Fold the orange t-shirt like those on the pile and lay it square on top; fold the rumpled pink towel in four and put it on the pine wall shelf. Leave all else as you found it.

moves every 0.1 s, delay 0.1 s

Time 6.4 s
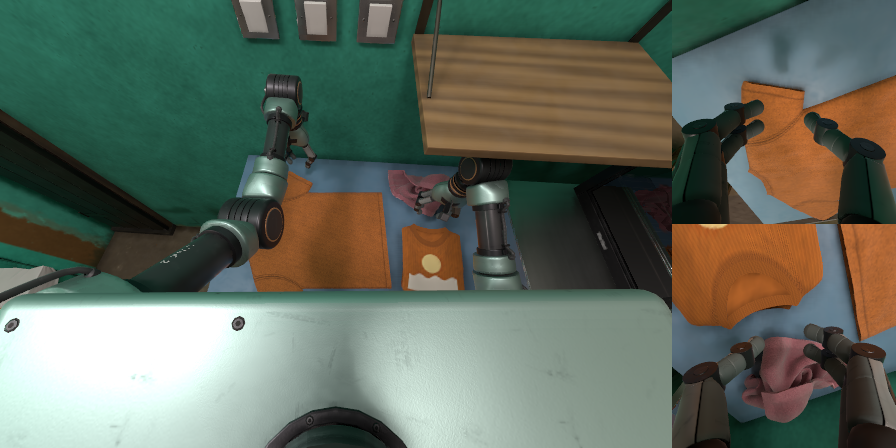C564 R574650336492599510409488540041t500471645i512528647m488528647e588622257 L474645378500600500590500455041t500530646i512471647m488471647e464598300 E500565

R482502511502516503500 L493504498500516500500
R481502513501517503500 L492505498500516500500
R479502514498517503500 L492507499500516499500
R477502514496518503500 L492507499500517500500
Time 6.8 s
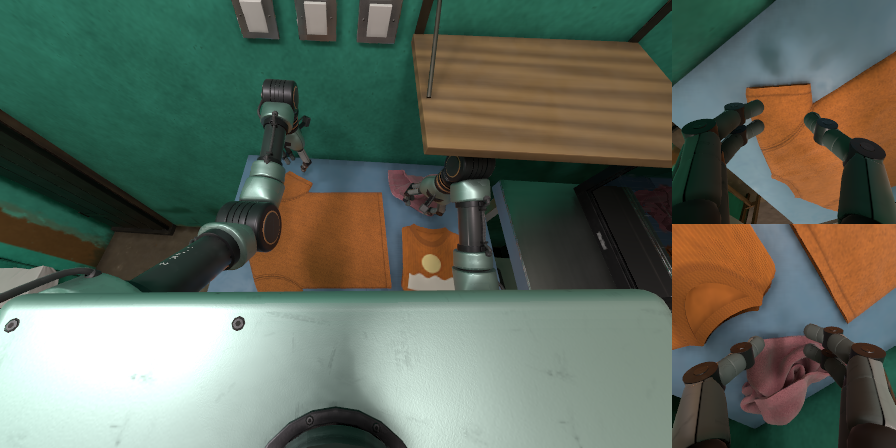C564 R566651342490598515423483561041t500471645i512528647m488528647e578624259 L471648378500600500576500435041t500530646i512471647m488471647e463600299 E500565

R475502514495518502500 L492506498500518500500
R475503514495518502500 L493506498500517500500
R476503513495517503500 L493507499500517500500
R477503513495517503500 L493508499500517500500
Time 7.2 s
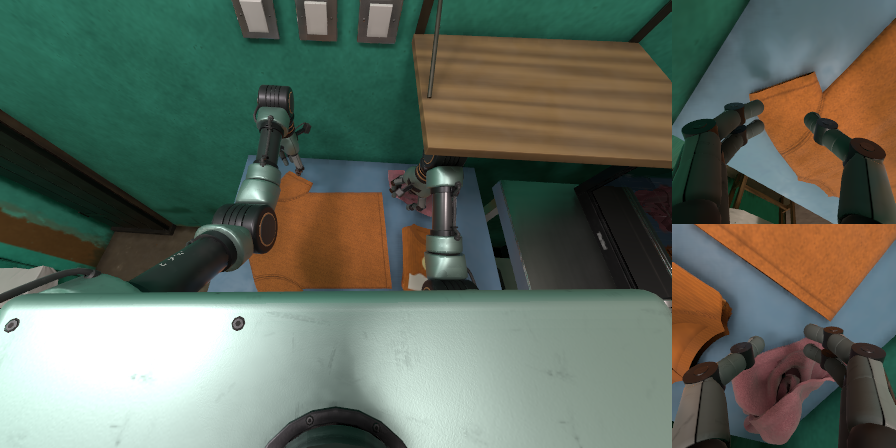C564 R555653348490599510443486581041t500471645i512528647m488528647e564623267 L468651377500600500557500418041t500530646i512471647m488471647e461601298 E500565

R479504512496516502500 L493508500500516500500
R481504511496516502500 L493509501500515500500
R485504510496515502500 L494508502500514500500
R488505509496514502500 L495508502500513500500
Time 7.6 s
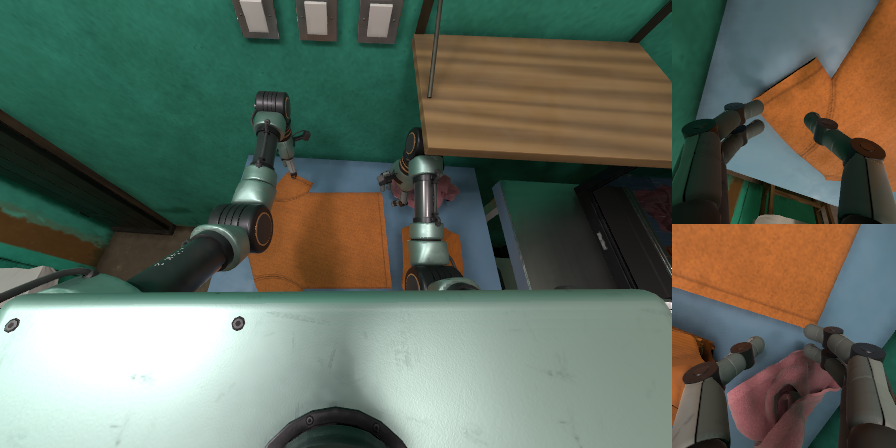C564 R546655354488599505465491593041t500471645i512528647m488528647e555621273 L465655378500600500536500407041t500530646i512471647m488471647e459602298 E500565

R490505507497512502500 L495508502501512500500
R492505506497511502500 L495508502501511500500
R494505505498510500500 L496507502500510500500
R495506504498509498500 L496506501500509500500
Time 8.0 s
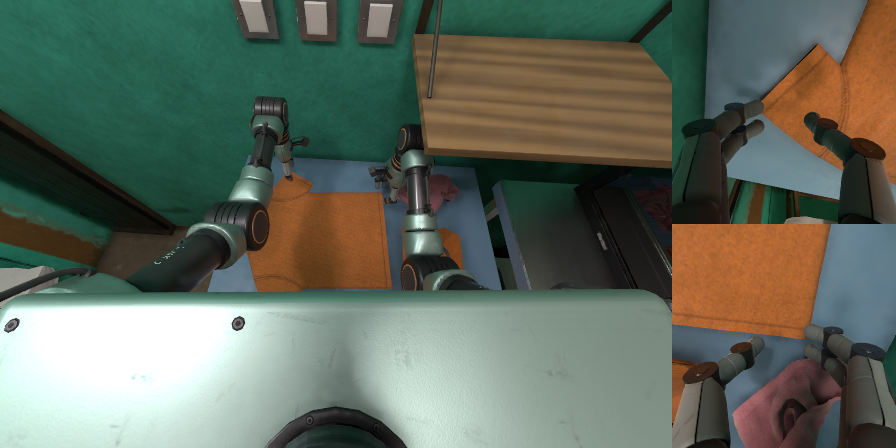C564 R542658357486599502482495598041t500471645i512528647m488528647e553618278 L463659379500600500518500402041t500530646i512471647m488471647e457601299 E500565

R496508504498508497500 L496506501500508500500
R497509504498508497500 L496507501500508500500
R497509502499507497500 L497505501500507500500
R498508502499506497500 L498504501500506500500
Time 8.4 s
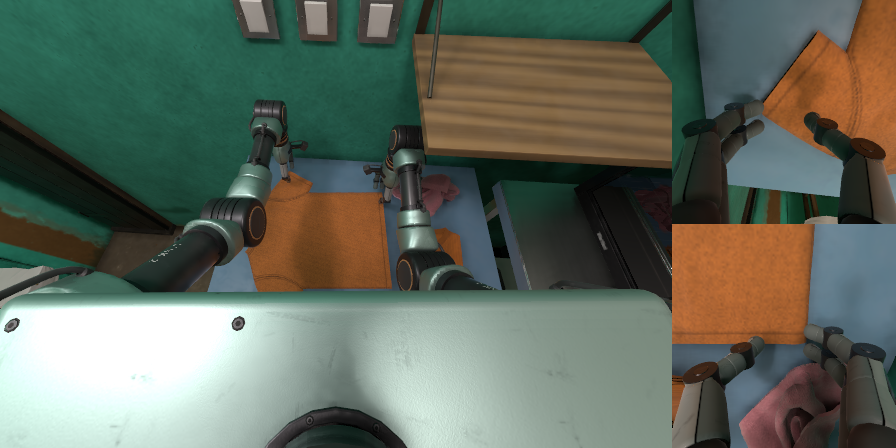C564 R541662359491600500494499600041t500471645i512528647m488528647e551617280 L461663380500600500506500400041t500530646i512471647m488471647e455600301 E500565

R499504501 L499502500501504500500
R500500499500501499500
R500499499 L500499498
R500499499
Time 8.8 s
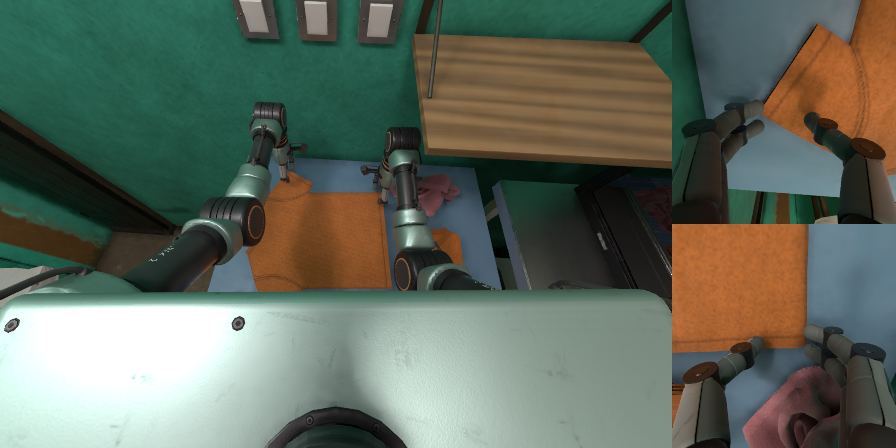C564 R540664359494600500499500600041t500471645i512528647m488528647e549616280 L461664381500600500501500400041t500530646i512471647m488471647e455600301 E500565

hold
hold
hold
R501499499
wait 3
R500501499 L500500498
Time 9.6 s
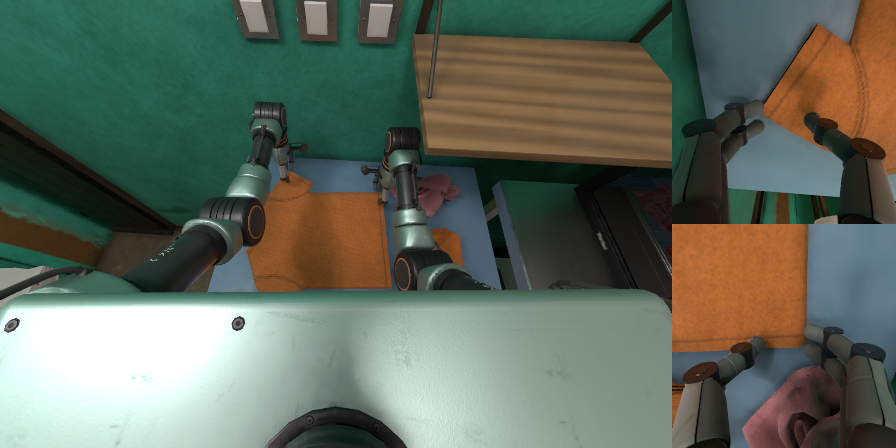C564 R540664360494600500499500600041t500471645i512528647m488528647e549616280 L461664381500600500501500400041t500530646i512471647m488471647e455600301 E500565

R499503499 L500503498
R499506499500500501500 L500505497
R499507499 L499506496
R500507499 L499507496
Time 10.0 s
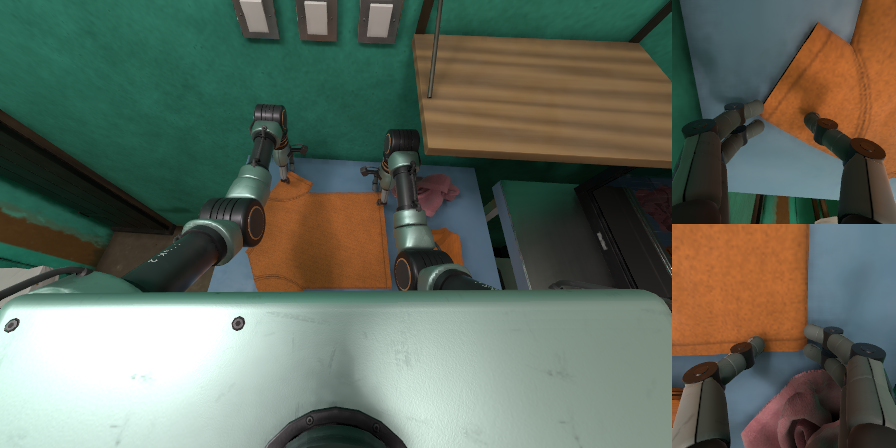C564 R540666360493600500499500600041t500471645i512528647m488528647e550616280 L461666380500600500501500400041t500530646i512471647m488471647e455600301 E500565

R499506499500501500500 L500507496
R499505499 L500505497
R499503498 L500503498
R500503498 L500503498
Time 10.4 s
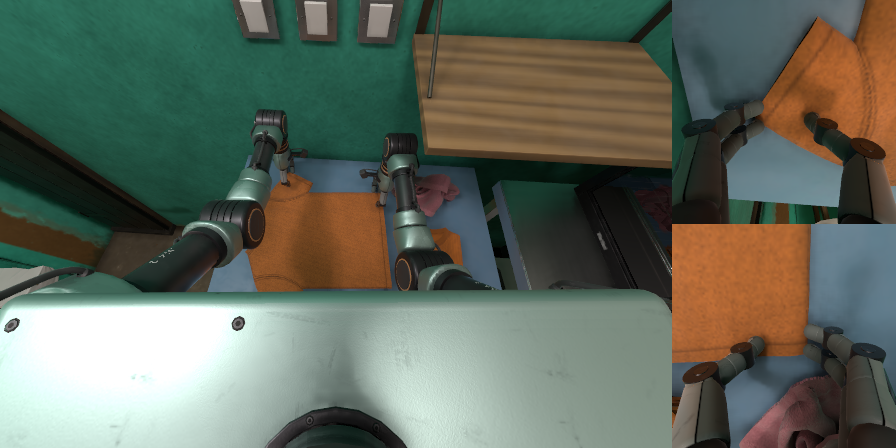C564 R540668360493600500500500600040t500471645i512528647m488528646e550616280 L461668380500600500501500400041t500530646i512471647m488471647e455601300 E500565

hold
Rt500499500
hold
L500503499
hold
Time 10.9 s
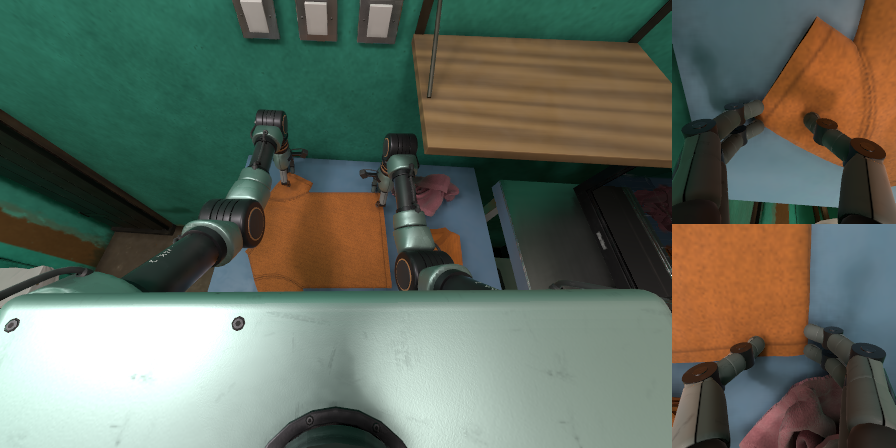C564 R540669360493600500499500600041t500471645i512528647m488528646e550617281 L461669380500600500501500400041t500529645i512471647m488472646e455600301 E500565

Rt500499501
hold
Rt500498501m500500501 L500502499
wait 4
Rt500505500i500495500m500495500 Lt500496500i500505500m500505500
hold
Rt500505500i500495500 Lt500495500
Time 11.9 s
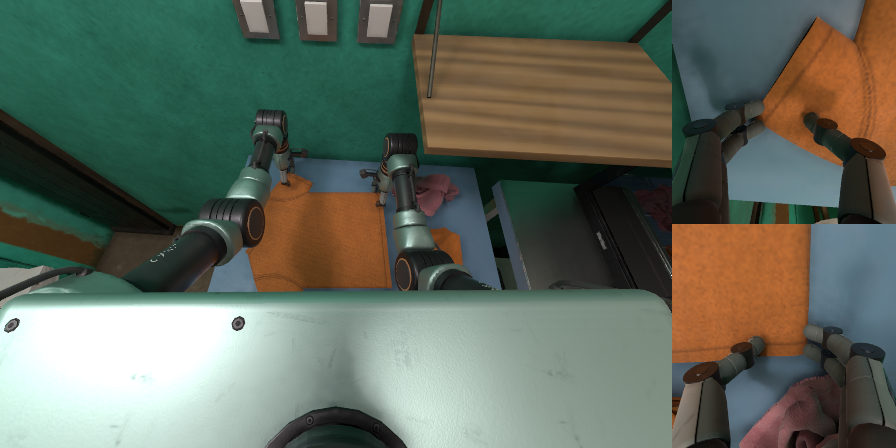C564 R540668360493600500499500600038t500472646i512527647m488527647e550616281 L461669380500600500501500400038t500529645i512473646m488473646e455600301 E500565

Rt500505500i500495500m500495500 L500503499t500495500i500505500m500505500
R500502499t500505500i500495500m500495500 Li500505500m500505500
Rt500505500i500495500m500495500 Lt500496500
R500503499t500505500i500495500m500495500 L500502499t500496500i500505500m500504500
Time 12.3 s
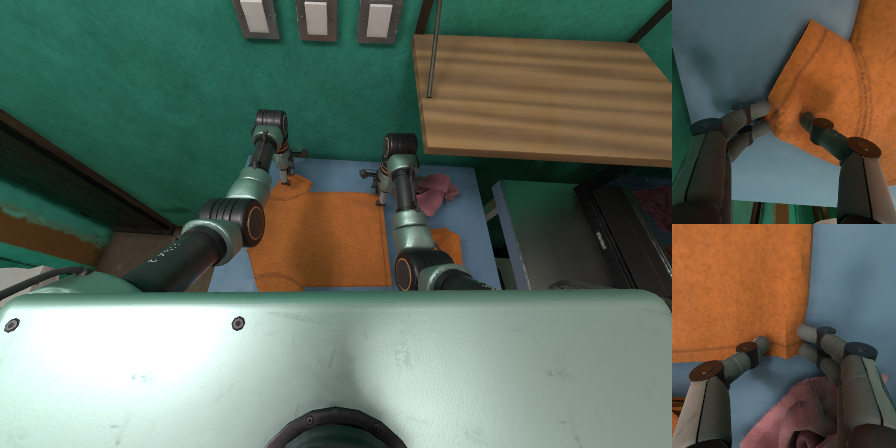C564 R540668360493600500499500600028t500477646i512521647m488523647e550616281 L461669380500600500501500400029t500525645i512479646m488479646e455600301 E500565

Rt500505500i500495500m500495500 Lt500496500i500505500m500504500
Rt500505500i500495500m500495500 Lt500496500m500504500
R500502499t500505500i500495500m500495500 Lt500496500i500505500m500504500
Rt500505500i500495500m500495500 Lt500496500i500505500m500504500
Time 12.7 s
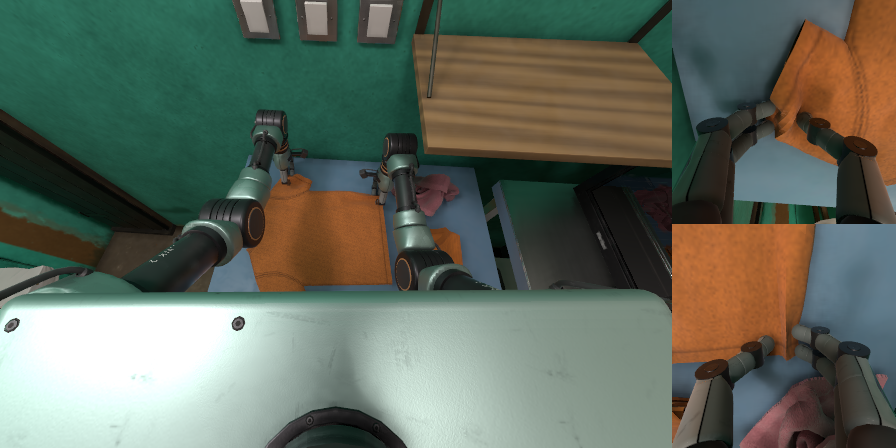C564 R540668360493600500499500600018t500482645i512516647m488518646e550616281 L461669380500600500501500400021t500521645i512484646m488483646e455600301 E500565

Rt500505500i500495500m500495500 L500503500t500496500m500504500
Rt500505500i500495500m500495500 Lt500496500i500505500m500504500
R500503499t500505500i500494500m500495500 Li500505500m500504500
Rt500505500i500494500m500495500 L500502499t500496500i500505500m500504500
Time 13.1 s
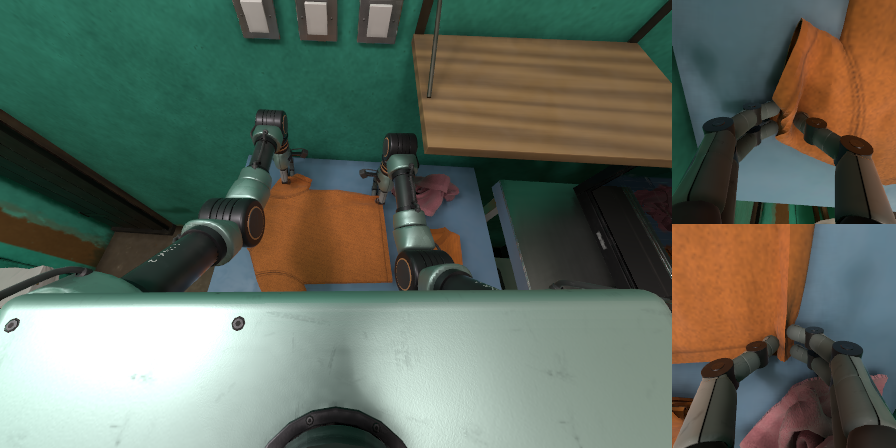C564 R540668360493600500499500600008t500487645i512510647m488513646e550616281 L461669380500600500501500400012t500517645i512489647m488487646e455600301 E500565

Rt500505500i500494500m500495500 Li500505500m500504500
Rt500499500i500494499m500495500 Lt500496500i500505500m500504500
R501502499t500499500i500493499m500495500 Li500505500m500504500
Rm500494500 L500503499t500497501i500505500m500504500
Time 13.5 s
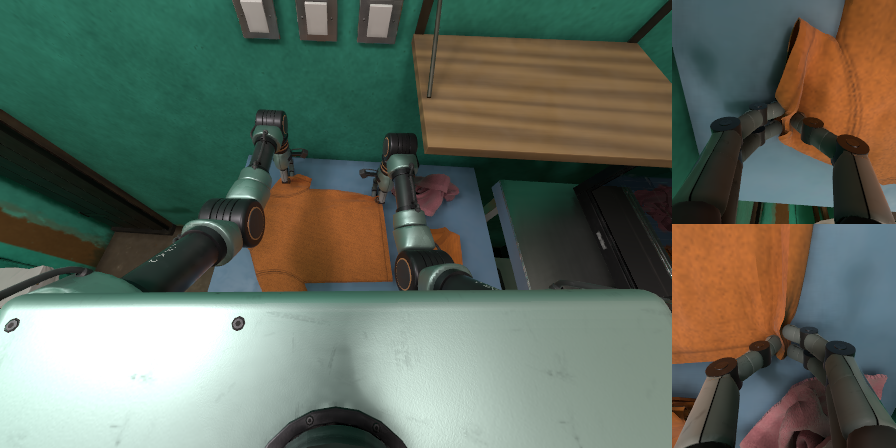C564 R540668360493600500499500600002t500489646i512506647m488509647e550616281 L461669380500600500501500400005t500514645i512494647m488491646e455600301 E500565

Rm500494500 Lt500496501i500505500m500504501
R500503498i500496499m500494499 Lt500501500m500505500
Ri500498499m500496499 L500503499i500504499m500505500
Rt500511496i500491496m500492496 L500503499t500495498i500505498m500504498
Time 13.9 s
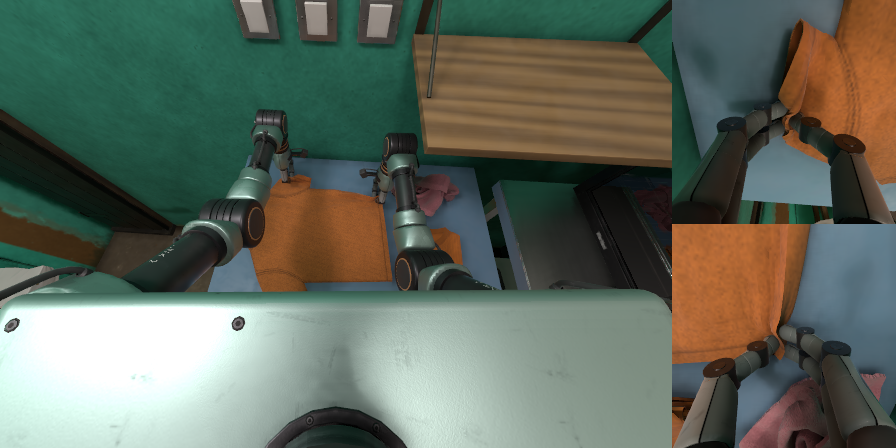C564 R540668360493600500500500600000t500487646i512504648m488505647e550616281 L461668380500600500501500400001t500514646i512497648m488495647e455600301 E500565

Rt500519491i500484492m500486493 Lt500485494i500512494m500509495
Rt500526486i500479488m500481489 Lt500476489i500517490m500515491
Lt500475487i500519489m500517490
Ri500480489m500482490
Rt500524487 Lm500516491
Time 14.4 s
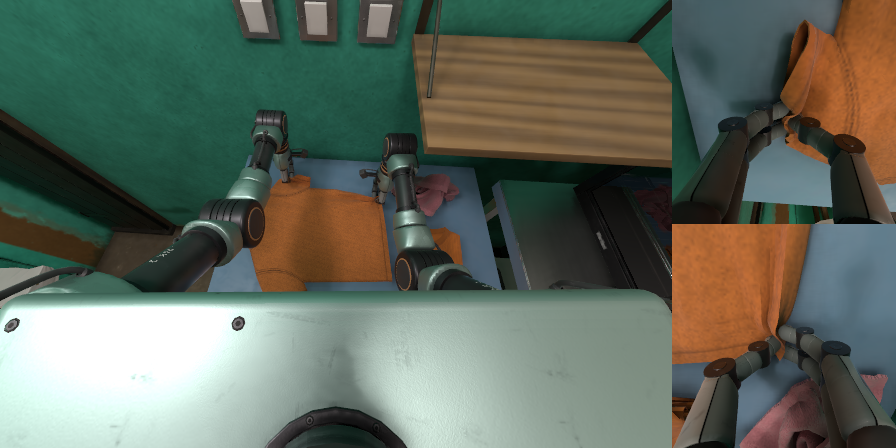C564 R540669360493600500499500600000t500489645i512503647m488504646e550616281 L461669380500600500501500400000t500511645i512498647m488498646e455600301 E500565

hold
L500503499
hold
hold
hold
hold
hold
L500502499
hold
hold
L500503499
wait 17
L500501499
R501501499502499501500 L500496499501500499500
R501499498505499502500 L500490498503500497500
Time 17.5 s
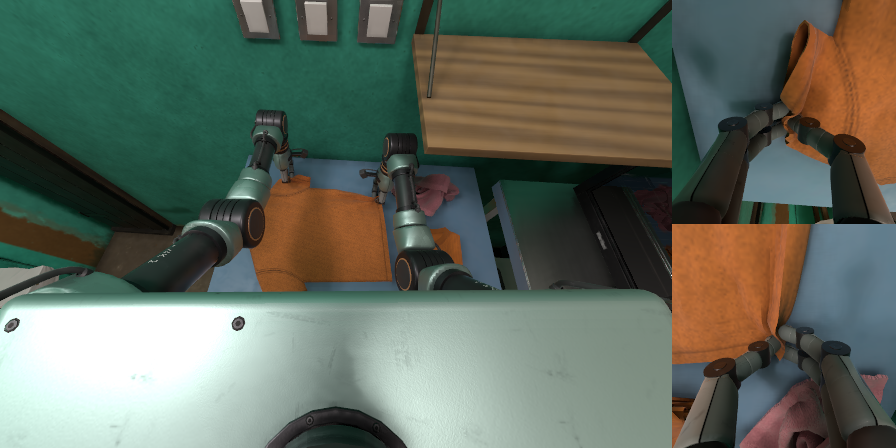C564 R540668360492600500499500600000t500489645i512503647m488504646e550616281 L461668380500600500501500400000t500511645i512498647m488498646e455600301 E500565

R501497497506499502500 L499486496504500497500t500477488
R500495496506500502500 L499483494505500498500
R500495496506500503500 L500483492505500497500
R500495496506499503500 L500483490505500497500
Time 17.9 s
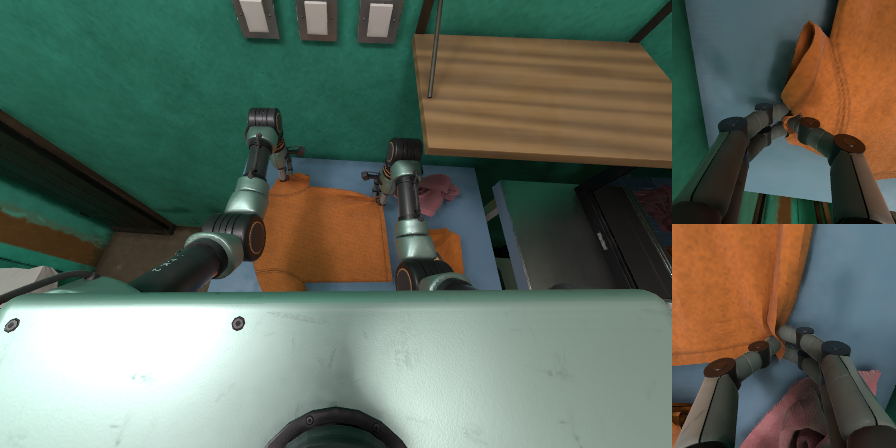C564 R540667359489599508499492600000t500489645i512503647m488504646e550619276 L461663378504600507501507400000t500511645i512498647m488498646e454606295 E500565

R501495495506499503500 L499483489505500497500
R501494495507500503500 L500483487505500497500
R501494494507500503500 L500484483505501497500
R500494492508499503500 L500483480506501497500
